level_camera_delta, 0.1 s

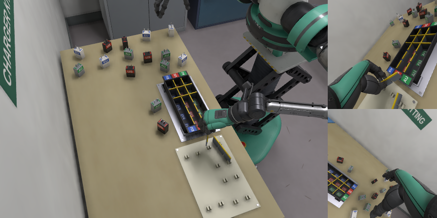R 40 619 923, 0 100 0, -92 0 -40, 96, tips 15 -12 123, 21 106 124, 4 106 125, -13 107 122, -28 104 102. L 165 847 536, -9 100 1, 98 9 -15, 0, tips 15 -40 124, 24 -53 125, 6 -54 125, -10 -43 56, -22 -42 51. Base. Camera 1751, 0 80 59, 100 0 0

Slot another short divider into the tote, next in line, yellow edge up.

L490497528500518500500t502486495i498507497m500507497r500501500l500500500
